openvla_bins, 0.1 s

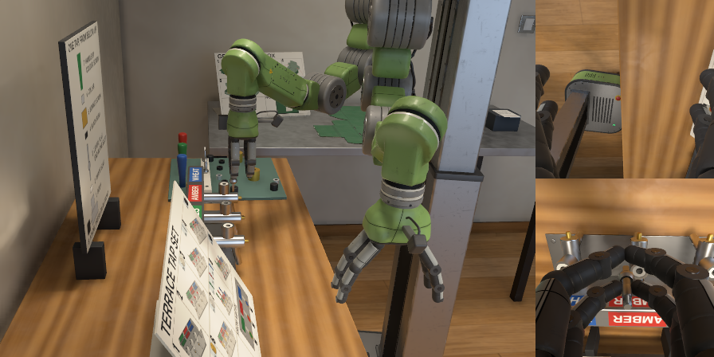R -61 -17 1206, -4 92 40, 15 40 -90, 0, tips 18 -6 146, 18 7 146, -18 12 147, -18 -9 147. L 183 168 802, -4 92 39, -100 -1 -8, 126, tips 18 74 147, 18 -74 147, -18 -74 147, -18 74 147. Base. Camera 648, 4 -92 -39

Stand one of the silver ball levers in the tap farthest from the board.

128 136 108 129 126 128 0 128 128 128 128 128 128 128 128 128 128 128 128 128 128 128 128 128 128 255 128 128 128 128 128 128 128 128 128 128 128 128 128 128 128
